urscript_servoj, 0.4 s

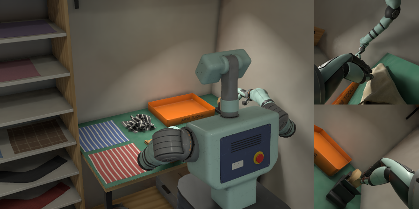R joints 27 53 11 72 80 -41 -13, 631 -548 130, 54 0 -84, 84 0 54, 0, tips 11 34 105, 16 42 105, 3 40 106. L joints 56 5 -52 64 123 -33 -70, 474 -225 49, 5 -69 -72, -6 72 -70, 1, tips 13 -32 104, 18 -46 105, 3 -47 105. Torso joints 197. Base. Camera -789 782 1013, 78 -44 -44, -49 -87 2
servoj([0.4717, 0.9293, 0.1937, 1.2575, 1.3935, -0.7124, -0.2311]) # right
rq_move(255) # right
set_thumb([0.011, 0.034, 0.105]) # right
set_index([0.016, 0.042, 0.105]) # right
set_middle([0.003, 0.040, 0.106]) # right
servoj([0.9846, 0.0867, -0.9119, 1.1119, 2.1523, -0.5757, -1.2269]) # left
rq_move(250) # left
set_thumb([0.013, -0.032, 0.104]) # left
set_index([0.018, -0.046, 0.105]) # left
set_middle([0.003, -0.047, 0.105]) # left
set_torso([0.197])
set_base([0.000, 0.000, 0.0000])

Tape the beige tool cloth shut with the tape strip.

servoj([0.5107, 0.9604, 0.1704, 1.2455, 1.3833, -0.7689, -0.1664]) # right
set_thumb([0.014, 0.054, 0.097]) # right
set_index([0.016, 0.030, 0.100]) # right
set_middle([0.004, 0.034, 0.103]) # right
servoj([0.9825, 0.0854, -0.9110, 1.1103, 2.1526, -0.5768, -1.2303]) # left
rq_move(235) # left
set_thumb([0.013, -0.028, 0.105]) # left
